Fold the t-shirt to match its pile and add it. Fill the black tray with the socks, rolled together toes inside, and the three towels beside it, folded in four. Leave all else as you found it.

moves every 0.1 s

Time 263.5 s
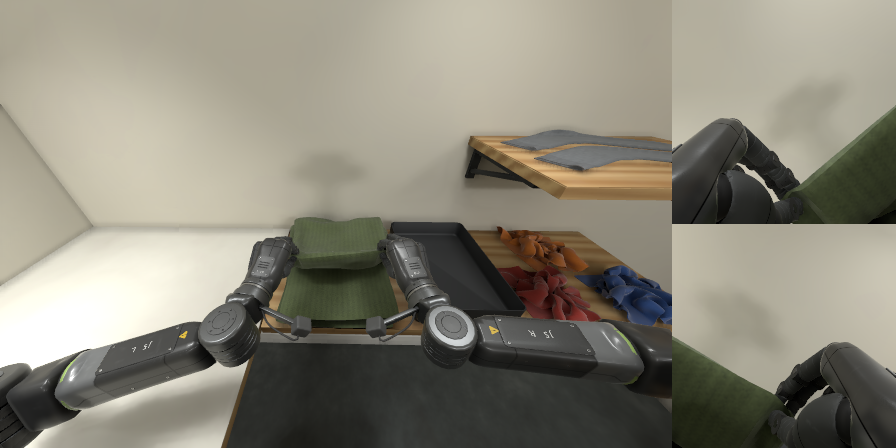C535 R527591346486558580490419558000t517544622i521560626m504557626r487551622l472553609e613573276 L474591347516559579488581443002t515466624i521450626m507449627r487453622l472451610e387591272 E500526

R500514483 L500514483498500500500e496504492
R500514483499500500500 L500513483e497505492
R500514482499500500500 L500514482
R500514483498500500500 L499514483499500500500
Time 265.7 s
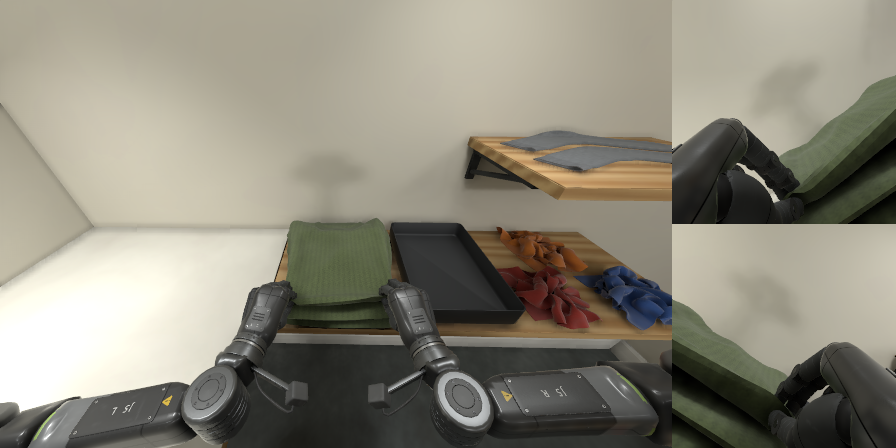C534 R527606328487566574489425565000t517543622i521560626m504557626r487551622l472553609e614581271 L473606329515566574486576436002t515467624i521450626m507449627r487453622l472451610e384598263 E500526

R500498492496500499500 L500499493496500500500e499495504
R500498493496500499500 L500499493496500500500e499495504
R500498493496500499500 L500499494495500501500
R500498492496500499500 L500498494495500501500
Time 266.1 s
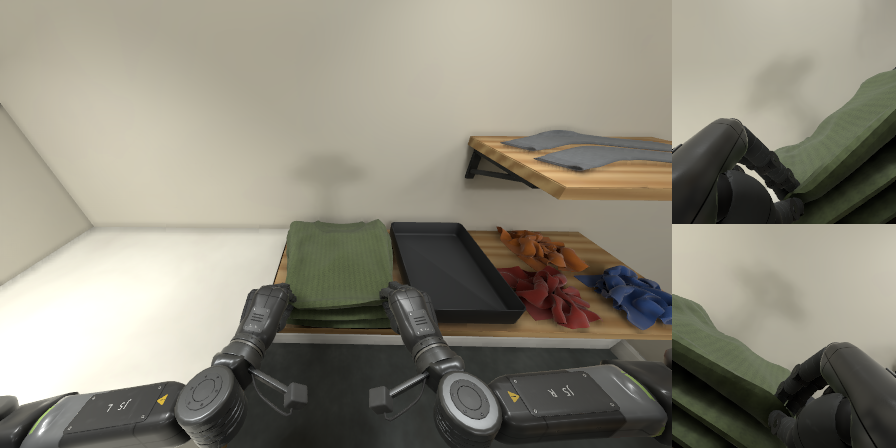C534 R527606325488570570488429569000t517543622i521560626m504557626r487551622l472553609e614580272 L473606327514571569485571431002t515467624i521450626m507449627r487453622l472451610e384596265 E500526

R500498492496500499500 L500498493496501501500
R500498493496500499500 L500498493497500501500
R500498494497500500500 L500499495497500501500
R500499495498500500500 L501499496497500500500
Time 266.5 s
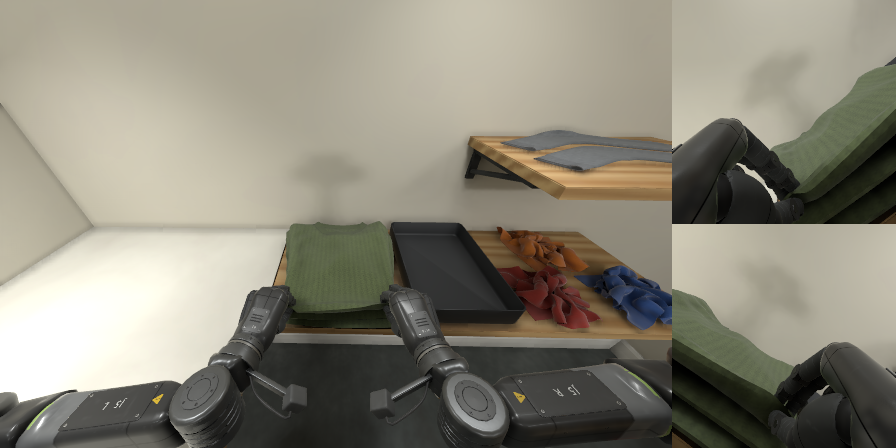C534 R526606322488574567487432573000t517543622i521560626m504557626r487551622l472553609e615579272 L473606325514574566484568428002t516467624i521450625m507449627r487453622l472451610e384596265 E500526

R500499496498500500500 L500499497
Rt501518492 L500499498499500500500
hold
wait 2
Rt501515494i500487495m500493497r500501500l500501500 Lt502477491i499514494m498509495r500498500l500498500
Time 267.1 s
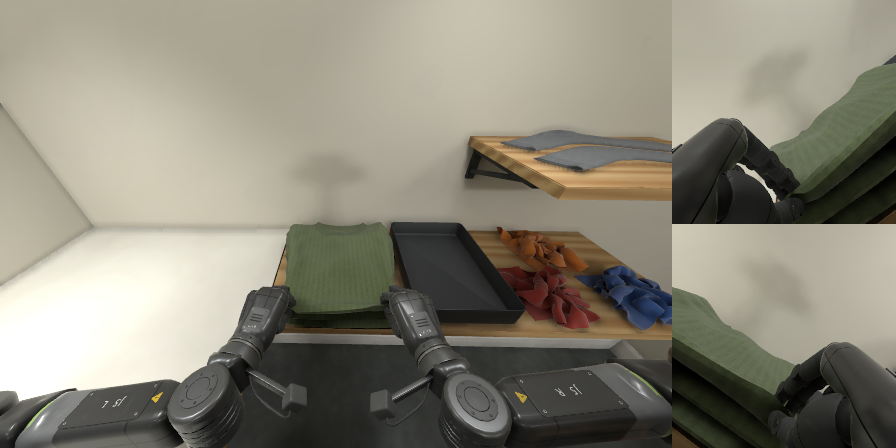C534 R526606322488575565487434574000t517543622i521560626m504557626r487551622l472553609e615579272 L473606324514574565484567427002t516467624i521450625m507449627r487453622l472451610e384595266 E500526

Rt500502498i500495497m500500498r500508500l499507501 Lt501489496i500501498m498499497r500492500l498491501
Rt499488502i500505499m500508499r501509499l500513500 Lt500503499i500487501m498485500r499482500l498479501
Rt498482502i500508499m500510499r500514500l500514500 Lt499508500i498482500m500483499r500485500l500481500
Rt498482502i500510500m500511500r500511500 Lt499511501i498484499m500486499r501492499
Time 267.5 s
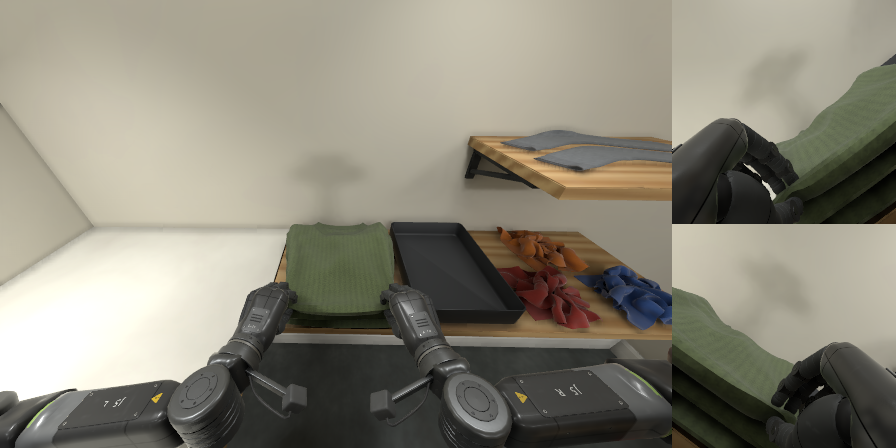C534 R526606322488575565487434574014t516534623i521563625m504564625r488561621l472565610e615579272 L473606324514575565484567427015t515468623i522440626m504438626r487438622l471434611e384595266 E500526

Rt499490501i500506501m500505501r500508500l501506500 Lt499507501i499490499r501493500l502495498
Rt500497501i500502501 Li500497500m500498500
hold
Rt500501500i500499500 Lt500499500
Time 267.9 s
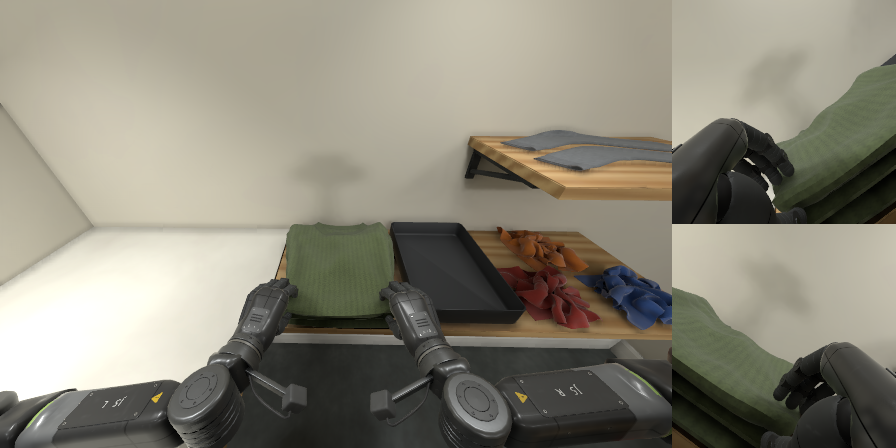C534 R527606322488575565487434574029t515525625i521569626m504569626r488569621l473571610e615579272 L473606324514575565484567427029t515475624i521431625m504431626r488432621l473429609e384595266 E500526

Li500501500
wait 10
L500500499
hold
hold
hold
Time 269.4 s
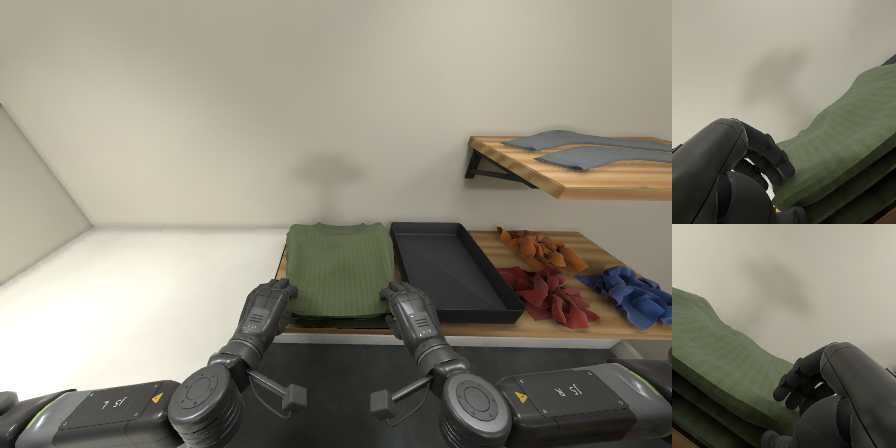C534 R527606322488575565487434574029t515525625i521568626m504569626r488569621l473571610e615579272 L473606324514575565484567427028t515475624i521432625m504431626r488432621l473429609e384596265 E500526

B499500500
B490500500
B476500500
L500497496 B464500500
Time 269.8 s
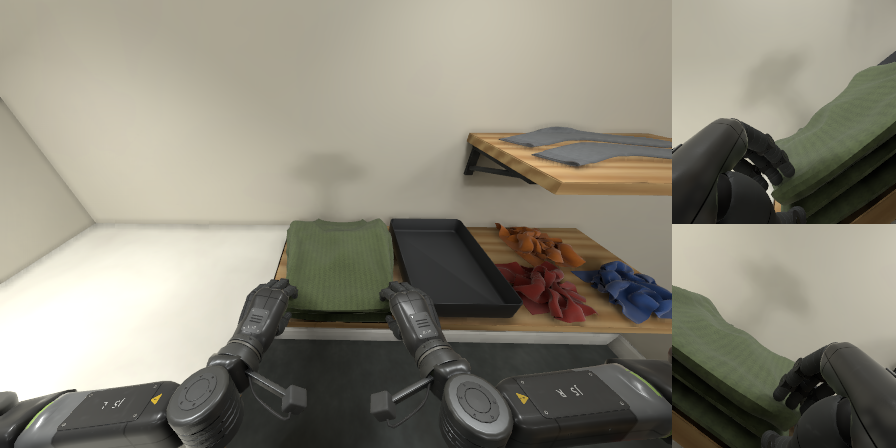C535 R526606321488575565487434574029t515525625i521569626m504569626r488569621l473571610e615579269 L473606323514575565484566427028t515475624i521432625m504431626r488431621l473429609e384595263 E500526

B461500501
B468500501
B485500500
hold
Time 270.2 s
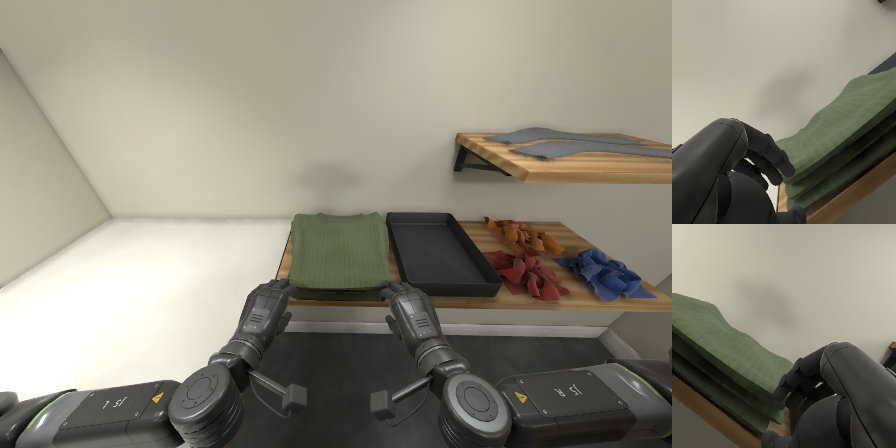C534 R527605323488574566487433573029t515525625i521568626m504569626r488569621l473571610e615580274 L473606326514574566484567428028t515475624i521432625m504431626r488432621l473429609e384596268 E500526

hold
hold
hold
hold
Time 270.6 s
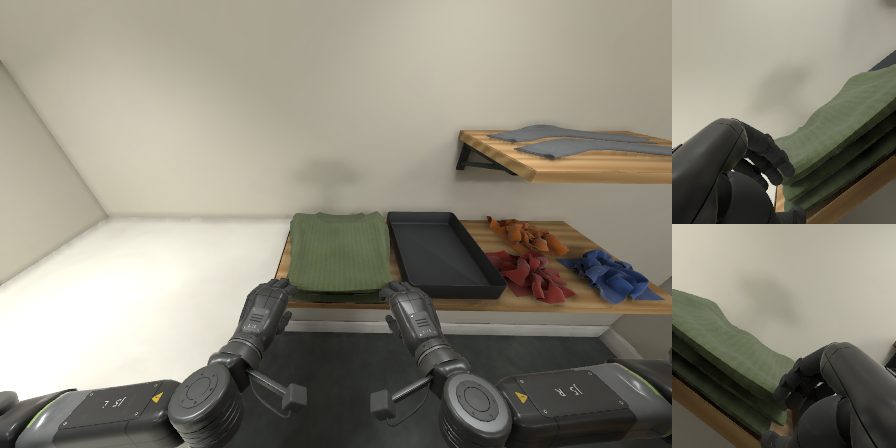C534 R526606322488575565487434574029t515525625i521568626m504569626r488569621l473571610e615579272 L473606324514575565484567427028t515475624i521432625m504431626r488432621l473429609e384596265 E500526

hold
hold
hold
hold
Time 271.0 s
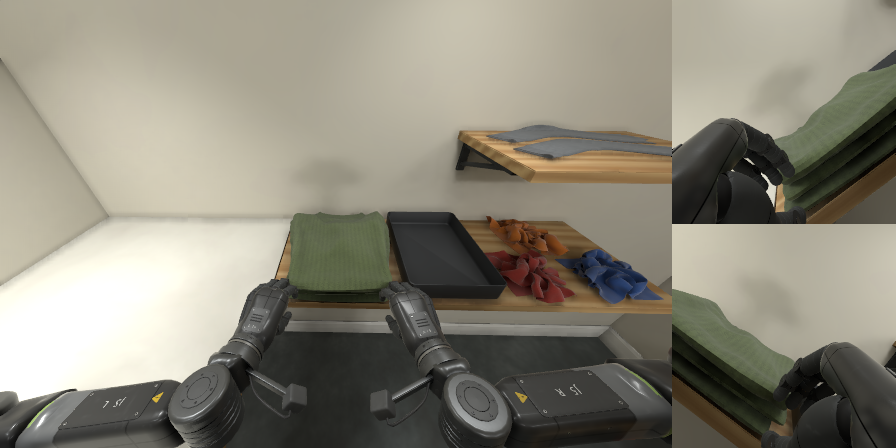C534 R527606322488575565487434574029t515525625i521568626m504569626r488569621l473571610e615579272 L473606324514575565484567427028t515475624i521432625m504431626r488431621l473429609e384596265 E500526

hold
R500492504499500500500 L499492503498500500500
R500485510497500499500 L499484508497501501500
R501476517494499499500 L498475514495501501500
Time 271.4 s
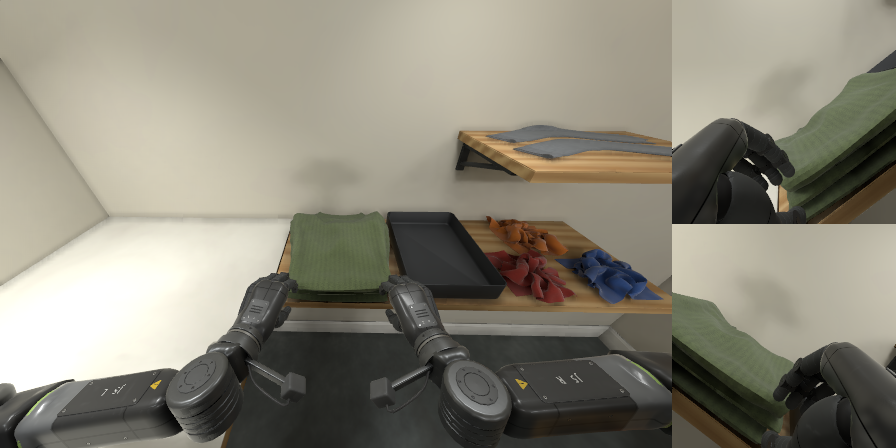C534 R527603324489576564487435575029t515525625i521568626m504569626r488569621l473571610e615577273 L473604326514576563484565426028t515475624i521432625m504431626r488431621l473429609e384594267 E500526

R502471520493499498500 L497470517493501502500
R502466521492497498500e504466504 L496466518492502502500
R502465520492496497500 L496465518491504503500
R503465519491494497500 L495465517491506504500e495464512
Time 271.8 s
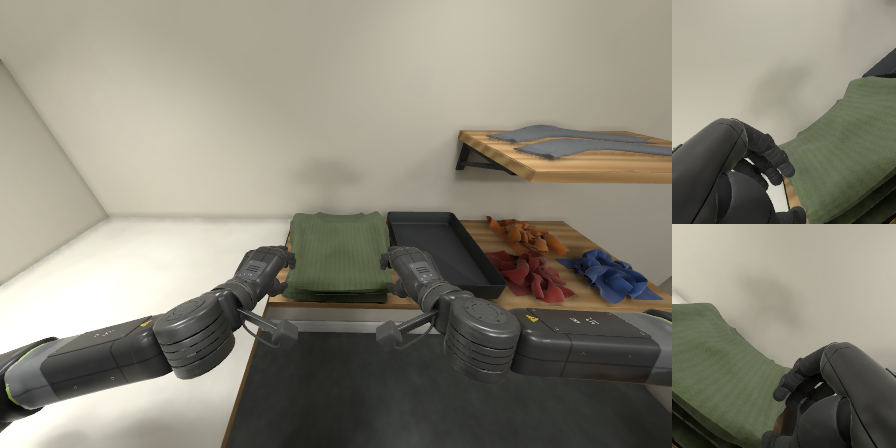C534 R527590333489584554481445581028t515525624i521568626m504569626r488569621l473571610e616565274 L472590334513584553478555419028t515475624i521432625m504431626r488431621l473429609e384583273 E500526

R504465519491492496500 L495464517491508504500
R505465518491491496500 L495464517491509504500
R505465518491491496500 L494465517491509504500
R505464518491491496500 L494464517491509504500
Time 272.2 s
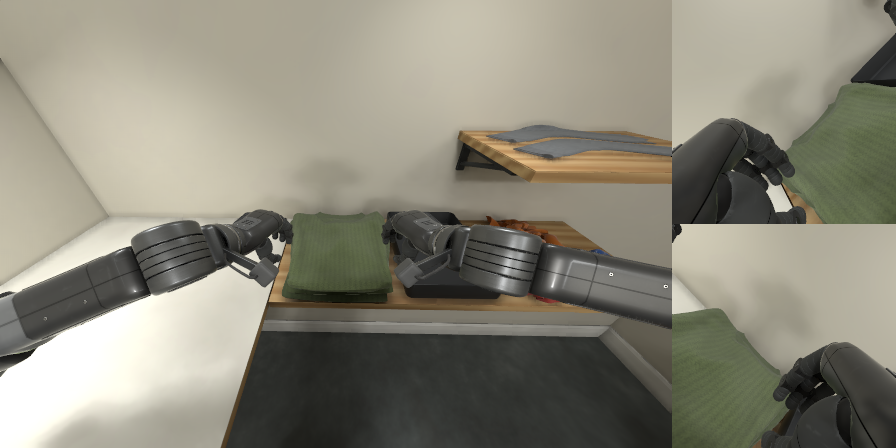C534 R529577340489590541468457585028t515525624i521568626m504569626r488569621l473571610e617554273 L469577341513590541465543416028t515475624i521432625m504431626r488431621l473429609e383570277 E500526

R506464517491490496500e497474500 L493464516491509504500
R507464516491490496500e494474502 L493464516491510504500
R508464516491491496500 L493464516491510504500
R508464516491491496500 L493464516491509504500
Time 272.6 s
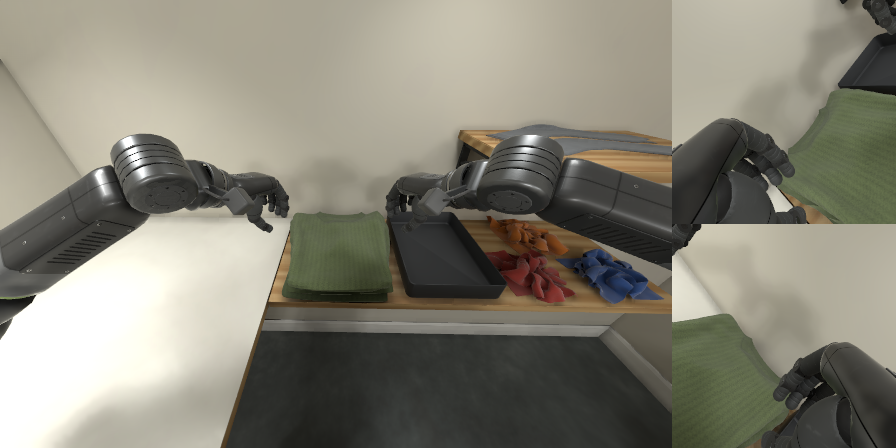C535 R532565346489595530457469585028t515525624i521568626m504569626r488569621l473571610e616544273 L467565346512595529454531417028t515475624i521432625m504431626r488431621l473429609e385560281 E500526

R509464515491491496500 L492464516492509505500
R510464514491491496500 L492464515492509505500
R510464513491491496500 L492465515491509504500
R509467511492492496500 L493467513492508504500
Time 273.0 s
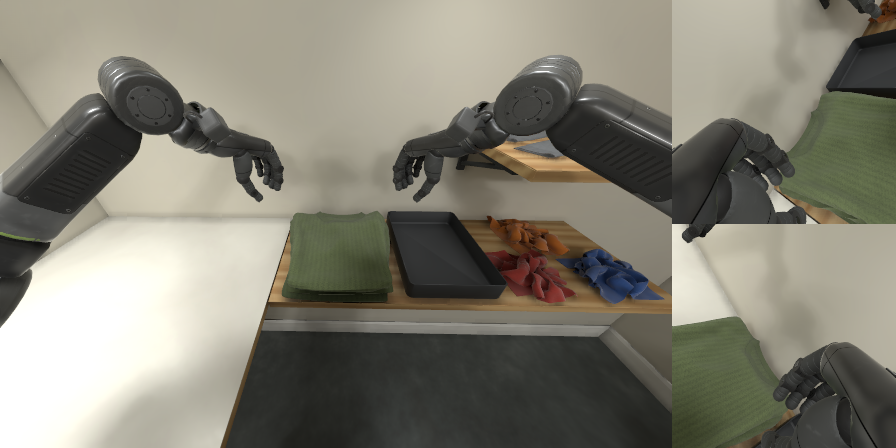C535 R536551351491598516445482582028t515525624i521568626m504569626r488569621l473571610e609537278 L464551352509598515442518421028t515475624i521432625m504431626r488431621l473429609e393551287 E500526

R507472509494493496500 L493472511494507503500e519476510
R506478506495494497500 L494478507496505503500
R504484503496496498500 L495484504497503502500
R502492501498498499500 L498492502498502501500
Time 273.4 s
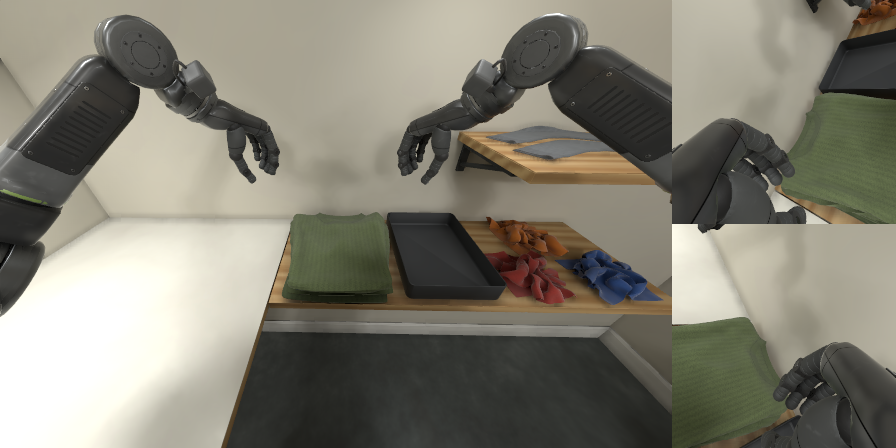C534 R539542355494600507438491578028t515525624i521568626m504569626r488569621l473571610e603533282 L461542356506600507435509425028t515475624i521432625m504431626r488431621l473429609e399543290 E500526

hold
hold
hold
hold
B506500500
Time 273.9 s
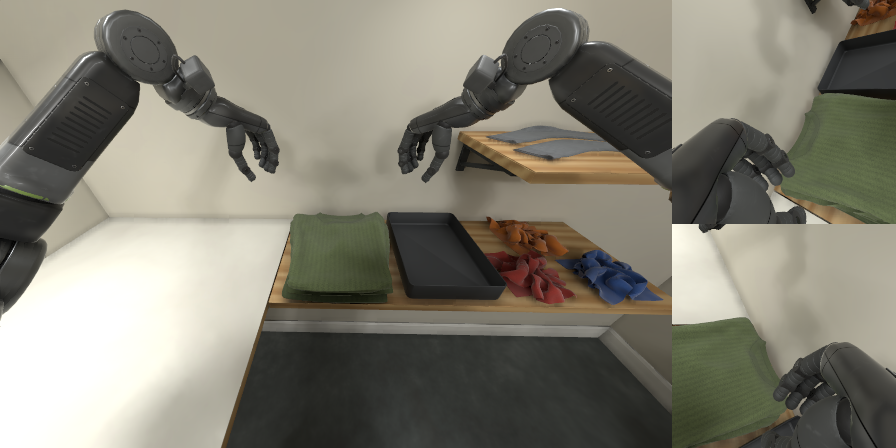C534 R539542355495600507437491577028t515525624i521568626m504569626r488569621l473571610e603532282 L461542356506600507434509425028t515475624i521432625m504431626r488431621l473429609e400543290 E500526

B516499500
L500500502 B527498499
B537497499
R501501503 B545496499
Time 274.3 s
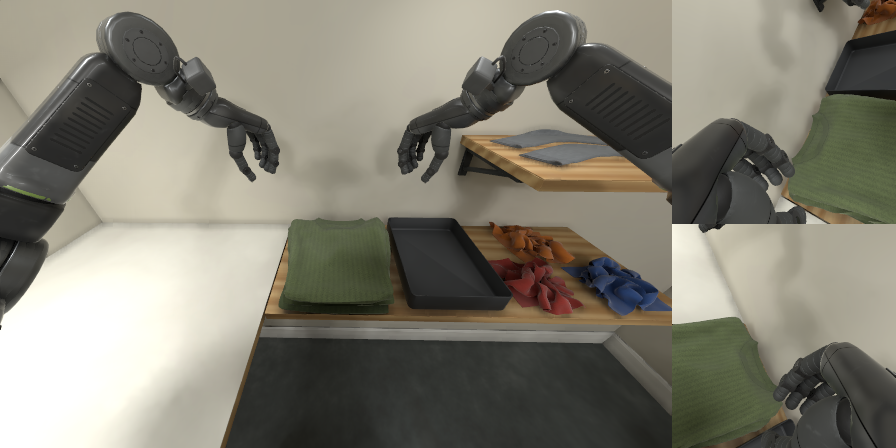C534 R539542355495600507437491577028t515525624i521568626m504569626r488569621l473571610e603533286 L461542357506600507435509425028t515475624i521432625m504431626r488431621l473429609e400543295 E500526

B550496499
B553496499
B553495499
B551495499
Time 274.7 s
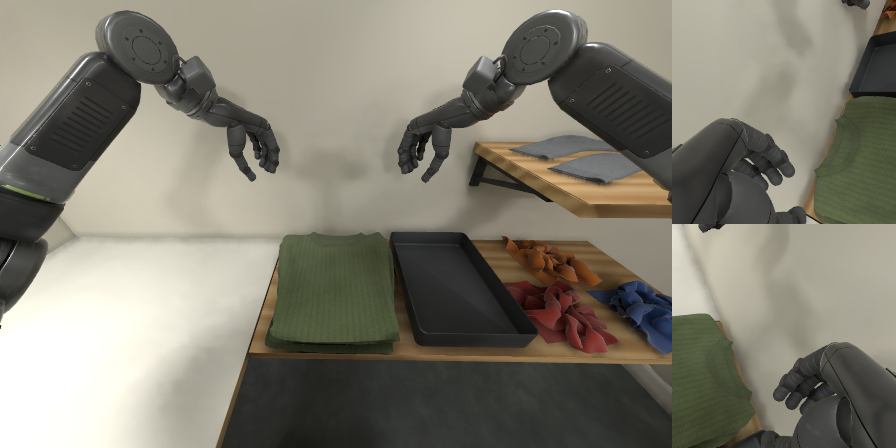C534 R539542355495600507437492578028t515525624i521568626m504569626r488569621l473571610e603532282 L461542356506600506435509425028t515475624i521432625m504431626r488431621l473429609e400543290 E500526

B548496499
B541497499
B532498499
B522498500
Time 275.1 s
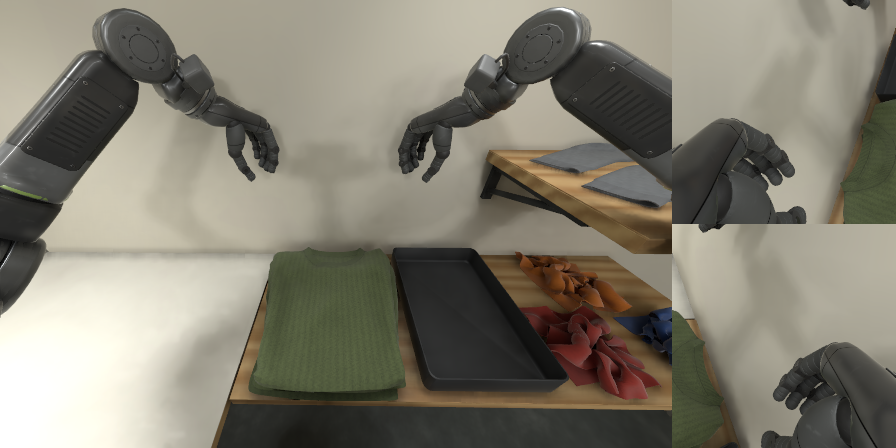C535 R539542354495600507437491578028t515525624i521568626m504569626r488569621l473571610e603532282 L461542356506600506435509425028t515475624i521432625m504431626r488431621l473429609e399542291 E500526

B511499500
hold
hold
hold
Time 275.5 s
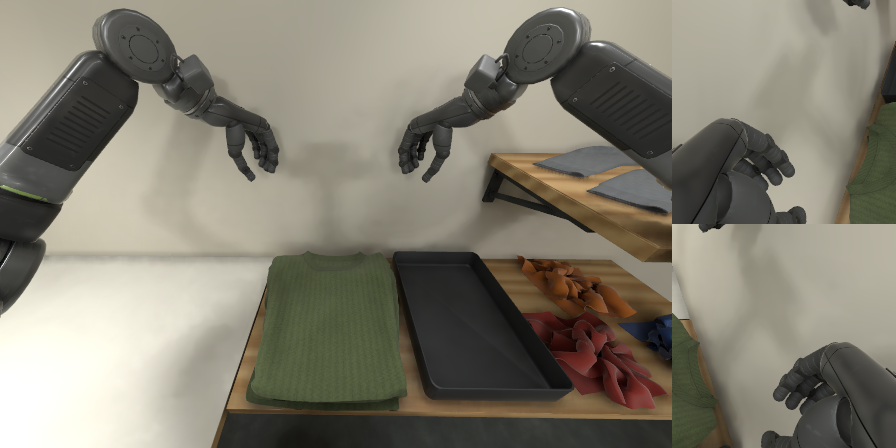C534 R539542354495600507437491577028t515525624i521568626m504569626r488569621l473571610e603532282 L461542356506600507434509425028t515475624i521432625m504431626r488431621l473429609e400543291 E500526

hold
hold
hold
R500499499
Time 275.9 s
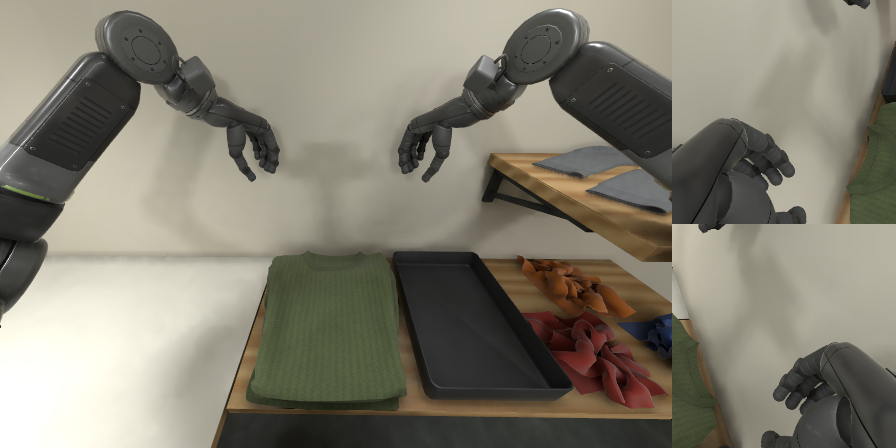C534 R539542355495600507437491578028t515525624i521568626m504569626r488569621l473571610e603532282 L461542357506600507434509425028t515475624i521432625m504431626r488431621l473429609e400543291 E500526

B494501500
B480502499
B465503499
B456504498
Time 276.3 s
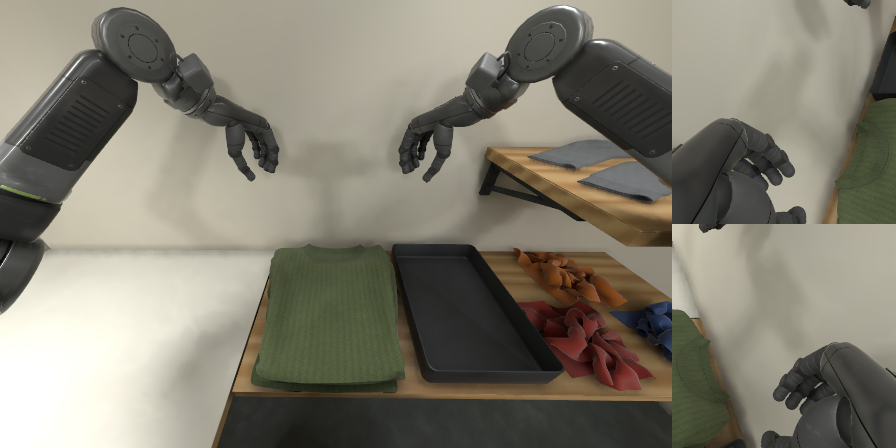C535 R539542353495600506437492578028t515525624i521568626m504569626r488569621l473571610e603532282 L461542355506600506435509425028t515475624i521432625m504431626r488431621l473429609e400542291 E500526

B455504498
B463504499
B480502500
hold
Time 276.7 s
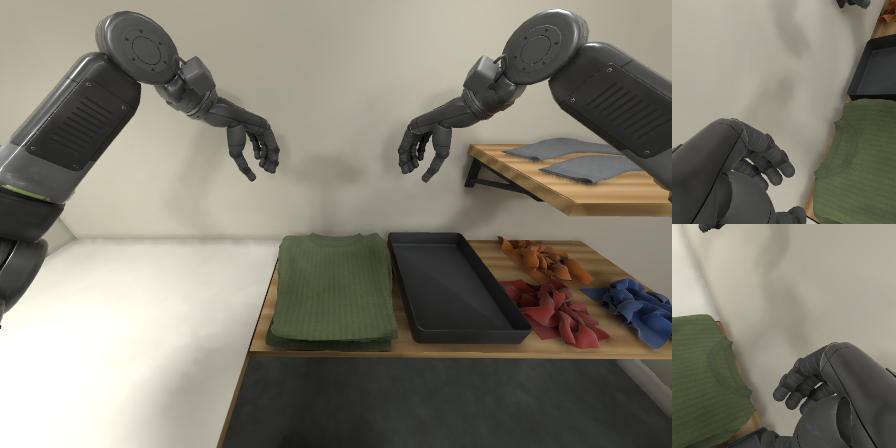C534 R539541356495600508437491577028t515525624i521568626m504569626r488569621l473571610e603533285 L461541357506600508435510425028t515475624i521432625m504431626r488431621l473429609e400543294 E500526

hold
hold
hold
hold
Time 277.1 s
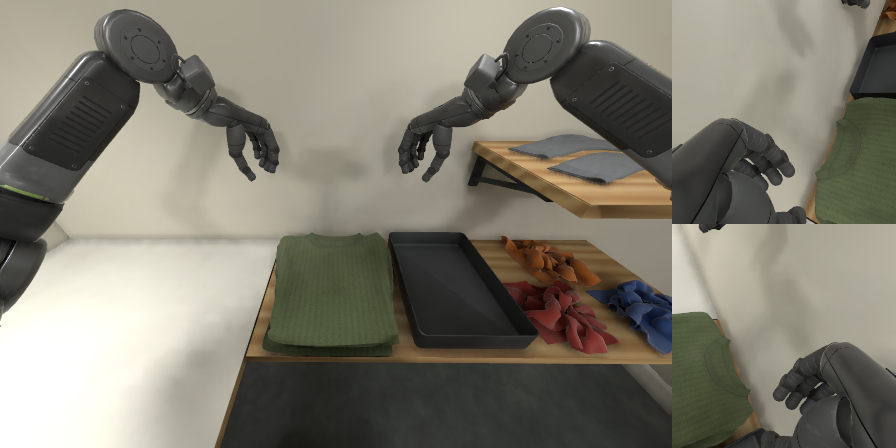C535 R539542354495600506437492578028t515525624i521568626m504569626r488569621l473571610e603532281 L461542356506600506434509425028t515475624i521432625m504431626r488431621l473429609e400542289 E500526

hold
hold
hold
hold
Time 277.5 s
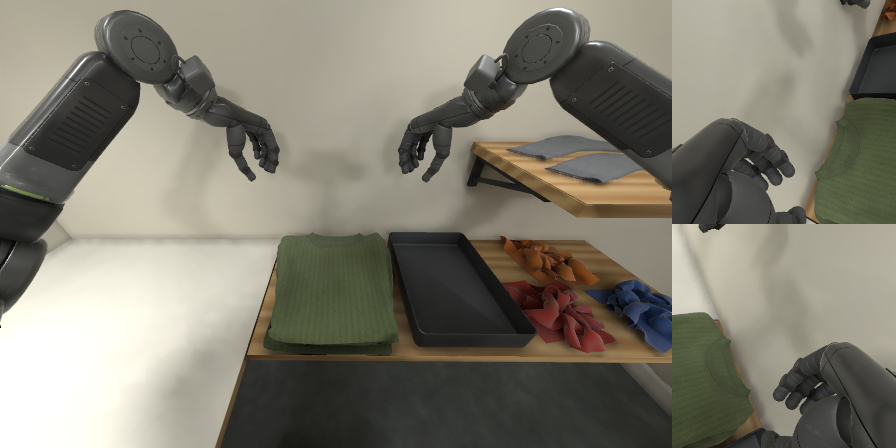C534 R539542355495600507437491578028t515525624i521568626m504569626r488569621l473571610e603532282 L461542356506600507434509425028t515475624i521432625m504431626r488431621l473429609e400543290 E500526

hold
hold
Lt506498500i500494501m500499500
Lt530485497i502474500m500486504r499493502l499499500
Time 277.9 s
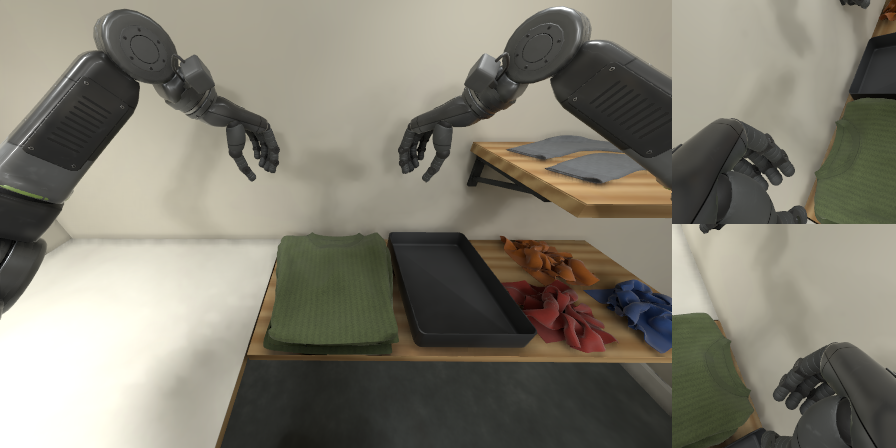C534 R539542355495600507437491577028t515525624i521568626m504569626r488569621l473571610e603532282 L461542356506600507434509425029t518474625i521428626m504431626r488431622l473429609e400543291 E500526

Lt548465484i504448490m499453501r498476503l497490500
Lt546447467i505439476m500436490r496449494l492473495
Lt519440456i504455476m500439478r496438479l490458484
R500499499 L500499499t491450462i502477483m501464480r497455479l492462479
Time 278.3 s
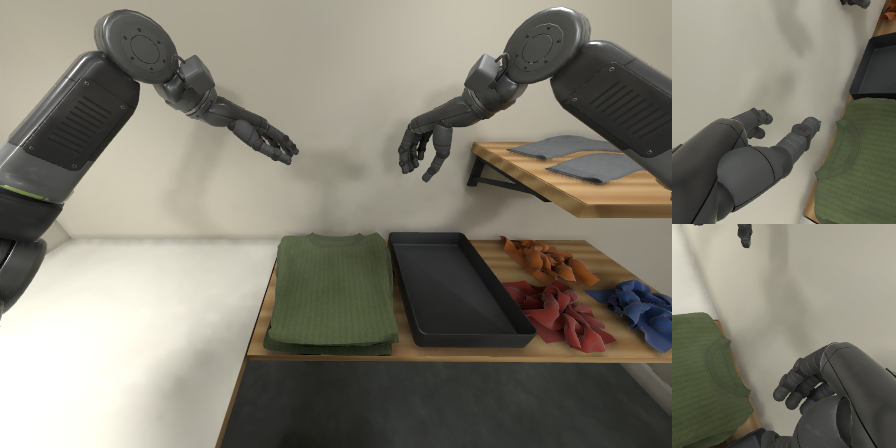C534 R539542355495600507437491578028t515525624i521568626m504569626r488569621l473571610e603532282 L461542356506600507435509425037t570414587i526364604m504361615r483373612l463394600e400543290 E500526

Lt487473478i501491492m501485489l496479485
Li500495494m500491491r500490491l499492493
Lt496498500m500493493r500493493l499495495
Rt506503500i500505501m500501500 Ll499496496
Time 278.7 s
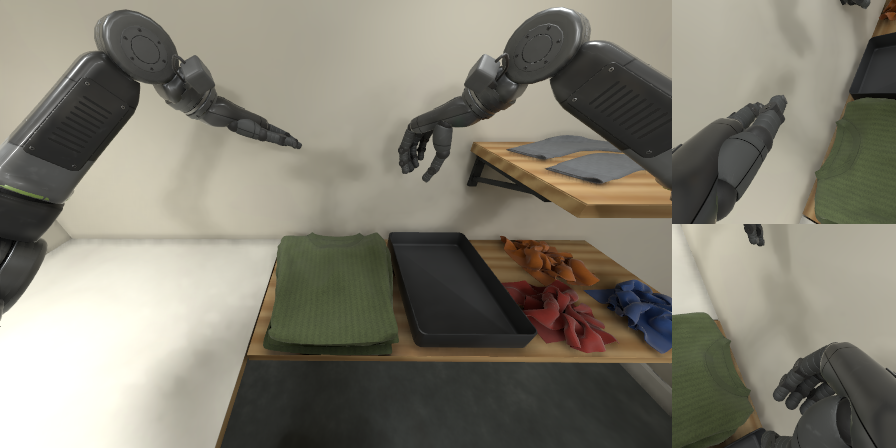C534 R539542355495600507437491578028t515525624i521568626m504569626r488569621l473571610e603532282 L461542356506600507435509425028t558397573i527358598m504349604r483357600l461380588e400543291 E500526

Rt530516497i502526499m500514504r499507502l499502500
Rt548536484i503549491m499547501r498529502l497508500
Rt545553467i504559479m500564490r497548496l492527494 Lt501500500
Rt519559456i504548474m500561478r496559481l489543482
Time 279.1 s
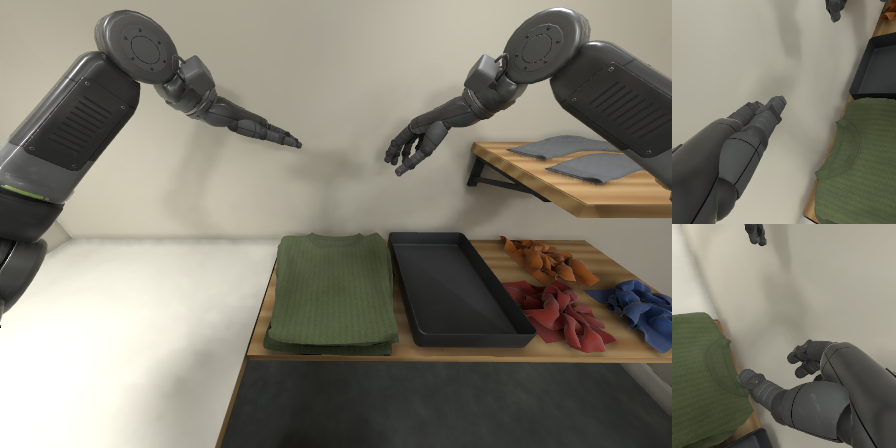C534 R539542355495600507437491578042t568566604i525624614m504623624r485606622l467588607e603532282 L461542356506600507434509425030t557396574i527357597m504346602r483355598l460377585e400543291 E500526

Rt492548462m501536480r497548474l491542476
Rt491525478i501511490l496523485 Lt499500500
Rt494510491i501505495m501509491l499508493
Rt495503499m500507493l499503497
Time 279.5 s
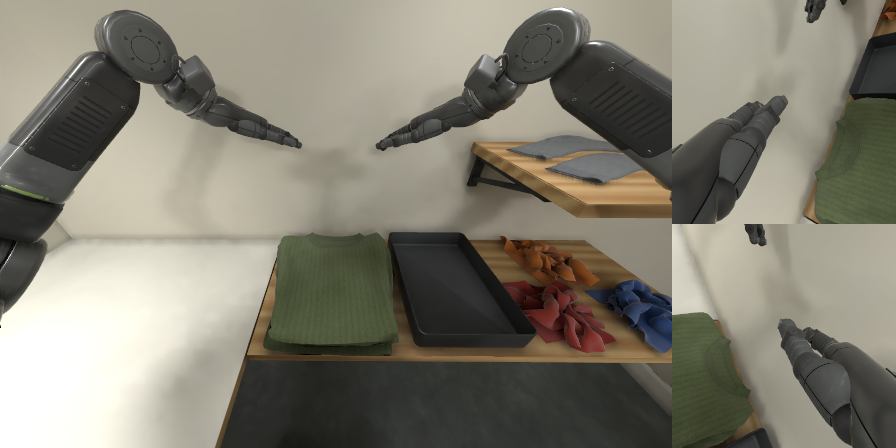C534 R539542355495600507437491577030t561602573i527643597m504650605r483644598l461620588e603532282 L461542356506600507434509425030t557397574i527357597m504346602r483355598l460377585e400543291 E500526

Rt495503500r500501499 B494501500
Rt495501501i500501498m500502498 Lt497499500 B481502501
Lt500500501 B467503502
Lt501500500 B458504503
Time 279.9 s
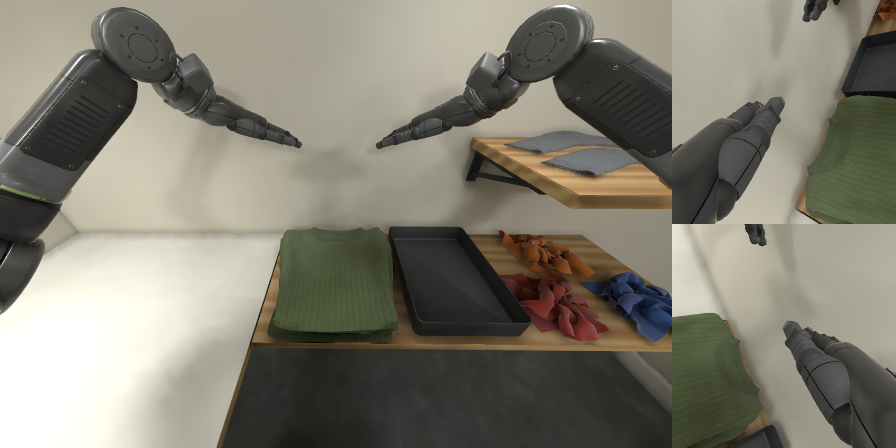C535 R539542353495600506437492578029t555604574i527643598m504653602r483645598l460623585e603532282 L461542355506600506434509425029t556396574i527357597m504346602r483355598l460377585e400542291 E500526

Ri500501498 Lt501500500 B458505502
Rt501500500 B469504501
Lt501500500 B486502501
hold
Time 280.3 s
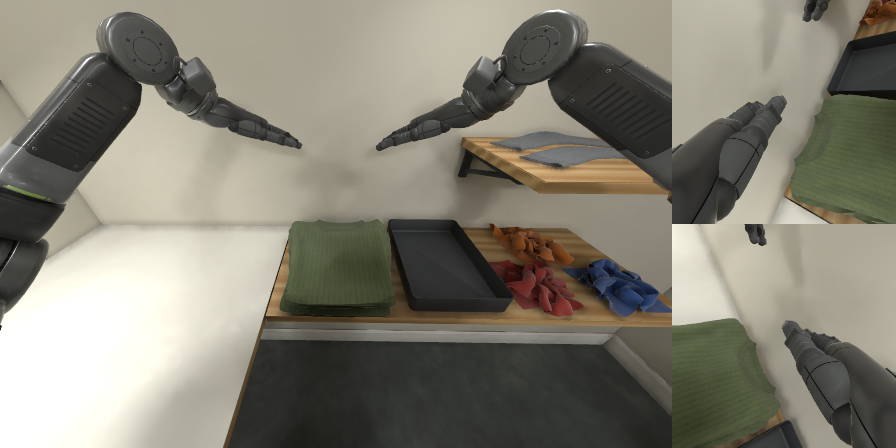C534 R539541356495600508437491577029t556604574i527641600m504653602r483645598l460623585e603533285 L461541357506600508435510425030t557396574i527357597m504346602r483355598l460377585e400543294 E500526

hold
Lt499500500
hold
hold
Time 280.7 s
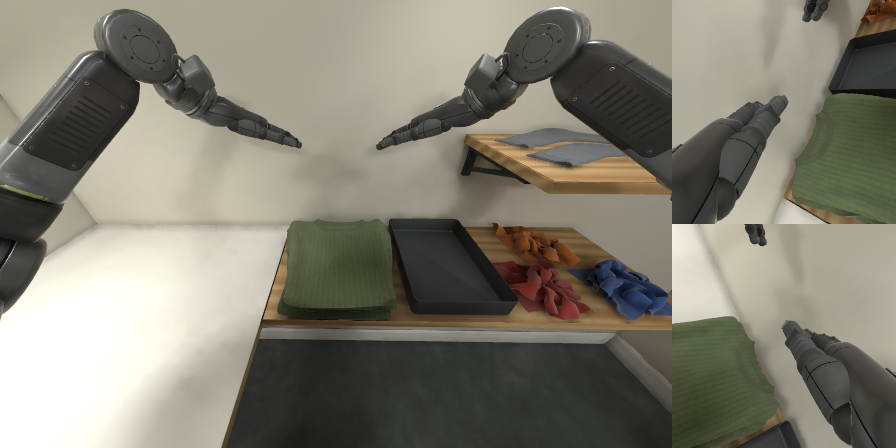C535 R539542354495600507437492578029t556604574i527641600m504653602r483645598l460623585e603532281 L461542356506600506435509425030t558397574i527357597m504346602r483355598l460377585e400543290 E500526

hold
Lt497499500
Lt499499500
Lt501500500
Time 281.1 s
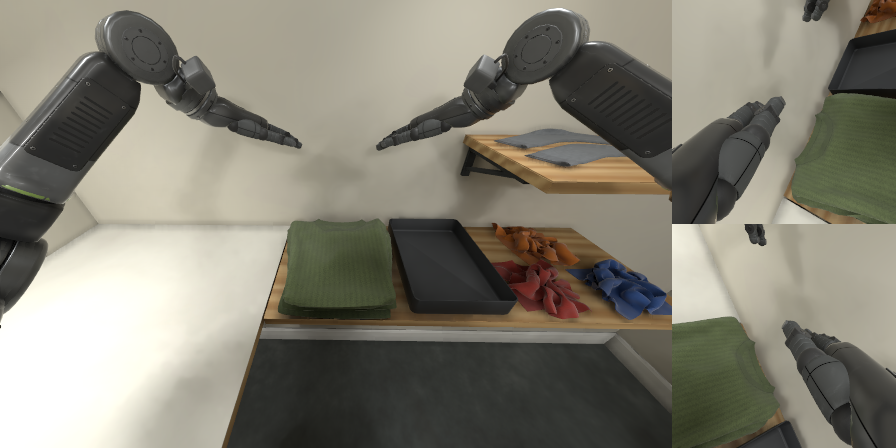C534 R539542355495600507437491578029t556604574i527641600m504653602r483645598l460623585e603532282 L461542357506600507434509425029t555396574i527357597m504346602r483355598l460377585e400543290 E500526

Lt501500500
R499498498 L500498498
R496499499499502502500 L501499499499498498500t500501500
R492499500497505504500 L503499500497495496500t499500500
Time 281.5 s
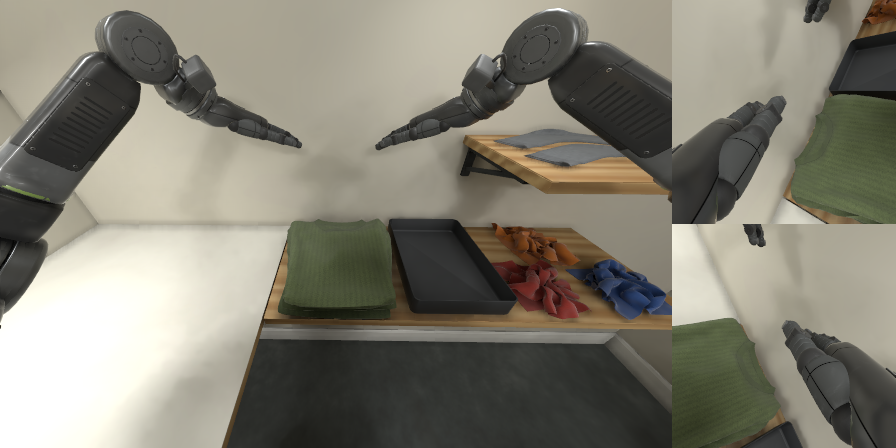C534 R538542355494600506438491578029t556604574i527641600m504653602r483645598l460623585e603532282 L462542357507600506435509424029t556396574i527357597m504346602r483355598l460377585e400543291 E500526

R488500500496508507500 L505500500496492494500
R486499500495510508500 L507499500495490492500
R485500500495511509500 L507500500494489491500
R485499500494511509500 L507499501494489491500
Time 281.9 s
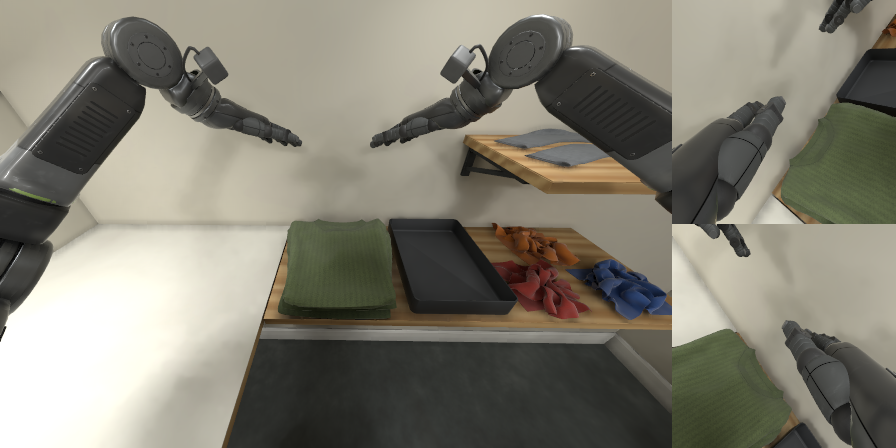C534 R533542355484599501449491586029t556604574i527641600m504653602r483645598l460623585e601532283 L464542357516599501446510416030t556396574i527357597m504346602r483355598l460377585e400544291 E500526

R486501500494511509500 L506500501494489491500
R487501501494511509500 L506500502495489491500
R488501501495511510500 L506501502495489491500
R489500501495511510500 L506501503494489491500
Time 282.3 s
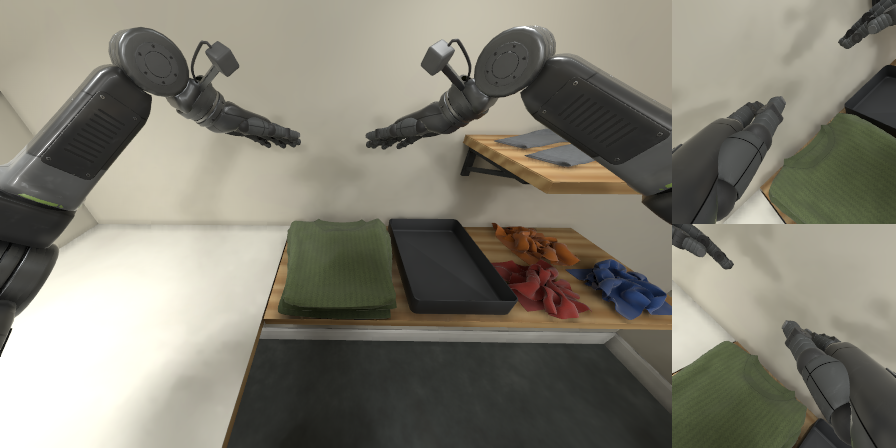C534 R526542356469595497466493594029t556604574i527641600m504653602r483645598l460623585e600533284 L468543358530595496463508408030t556396574i527357597m504346602r483355598l460377585e400545291 E500526

R491501501494511509500 L505501503494489491500
R491501502494510509500 L505501503494489491500
R492502502494510509500 L504501503495489491500
R492502502495511509500e500500501 L504502503495489491500
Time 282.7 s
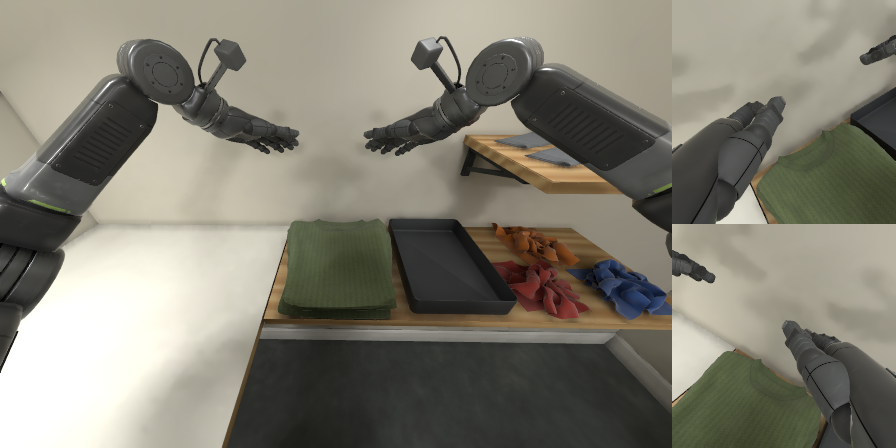C534 R522543357457590494481497598029t556604574i527641600m504653602r483645598l460623585e599534285 L470543360543590494478504402030t556396574i527357597m504346602r483355598l460377585e401547292 E500526

R493502502495511509500 L503502504494489491500
R494502501495511509500 L504502504494489491500
R494502502494511510500 L504502504494488491500
R495503502494511509500 L504503504494489491500
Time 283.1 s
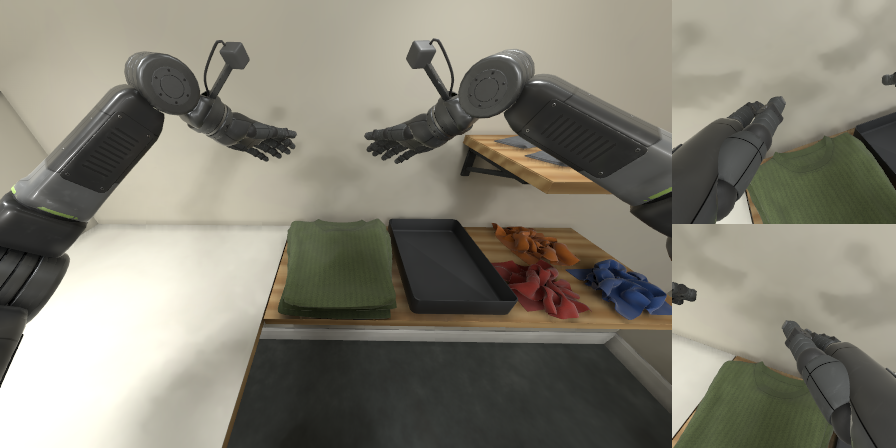C534 R519544358445583495497504600029t556604574i527641600m504653602r483645598l460623585e600535285 L472544362555584494494497400030t556396574i527357597m504346602r483355598l460377585e400549292 E500526

R495503503494511509500 L503503505495489491500
R496503503494511509500 L502503505495489491500
R496503503494511509500 L502503505494489491500e498503499
R497503502495510509500 L502504505494489491500
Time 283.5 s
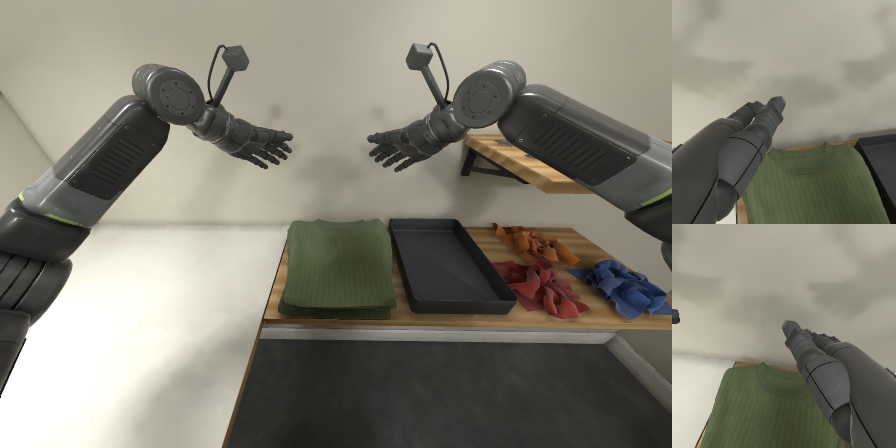C534 R518545360436576497509511599029t556604574i527641600m504653602r483645598l460623585e600536285 L473545364564577497507490401030t556396574i527357597m504346602r483355598l460377585e400551292 E500526

R497504503495510509500 L502504506494489491500
R498504503495511509500 L502504506495489491500
R498505503494511510500e501502500 L502504506494489491500
R498505503494511510500 L502505506494489491500
